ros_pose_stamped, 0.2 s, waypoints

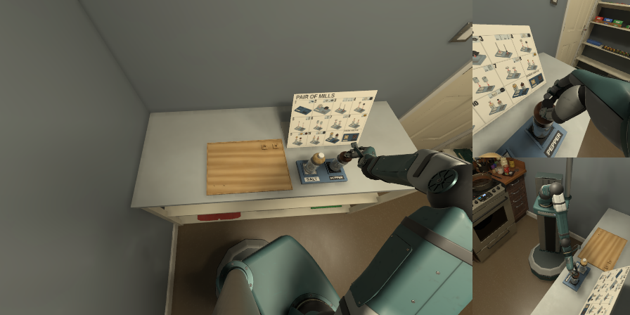R 614 335 182, 5 50 -86, 100 -10 1, 19, tips 15 28 124, 24 62 126, 7 62 125. Base. Head 62 62. Camera -30 230 885, 22 42 -88, 88 -47 0
pose: {position: {x: 0.6139, y: 0.3355, z: 0.1825}, orientation: {x: -0.714, y: -0.649, z: -0.196, w: 0.174}}
gripper: {position: 0.0190}
thumb: {thumb_x: 0.0152, thumb_y: 0.0283, thumb_z: 0.1242}
index: {index_x: 0.0240, index_y: 0.0621, index_z: 0.1256}
middle: {middle_x: 0.0068, middle_y: 0.0624, middle_z: 0.1247}
base: {forward: 0.0000, left: 0.0000, turn_left: 0.000}
head: {pan: 1.083, tilt: 1.081}

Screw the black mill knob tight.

pose: {position: {x: 0.6142, y: 0.3360, z: 0.1830}, orientation: {x: -0.706, y: -0.665, z: -0.180, w: 0.164}}
gripper: {position: 0.0037}
thumb: {thumb_x: 0.0162, thumb_y: 0.0302, thumb_z: 0.1232}
index: {index_x: 0.0240, index_y: 0.0601, index_z: 0.1246}
middle: {middle_x: 0.0069, middle_y: 0.0613, middle_z: 0.1246}
